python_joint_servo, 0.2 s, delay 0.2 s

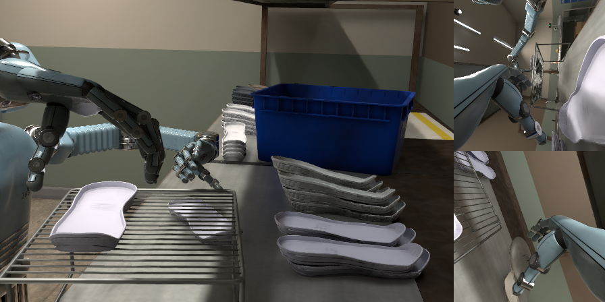R joints 144 103 -99 69 101 -73 -36, 540 -533 1273, 18 -43 -89, 95 32 4, 108, tips 16 23 127, 24 155 127, 6 155 127, -11 157 122, -28 156 103. L joints 59 79 -46 92 -3 59 42, 546 124 1064, 62 -61 -49, 43 79 -44, 108, tips 16 -23 126, 25 -155 127, 6 -155 127, -11 -156 122, -28 -156 103. Torso joints 303. Camera 780 -1121 1459, -14 96 -24, 99 14 2
right.servo_j([2.512, 1.800, -1.723, 1.199, 1.763, -1.267, -0.631])
right.gripper.move(0.108)
right.move_thumb(0.016, 0.023, 0.127)
right.move_index(0.024, 0.155, 0.127)
right.move_middle(0.006, 0.155, 0.127)
right.move_ring(-0.011, 0.157, 0.122)
right.move_little(-0.028, 0.156, 0.103)
left.servo_j([1.027, 1.372, -0.796, 1.599, -0.060, 1.034, 0.739])
left.gripper.move(0.108)
left.move_thumb(0.016, -0.023, 0.126)
left.move_index(0.025, -0.155, 0.127)
left.move_middle(0.006, -0.155, 0.127)
left.move_ring(-0.011, -0.156, 0.122)
left.move_little(-0.028, -0.156, 0.103)
torso.move(0.303)

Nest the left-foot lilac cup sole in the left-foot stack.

right.servo_j([2.505, 1.797, -1.720, 1.181, 1.760, -1.264, -0.646])
right.move_middle(0.006, 0.155, 0.128)
right.move_little(-0.028, 0.156, 0.104)
left.servo_j([1.160, 1.313, -0.862, 1.416, -0.246, 1.351, 0.706])
left.move_middle(0.007, -0.155, 0.127)
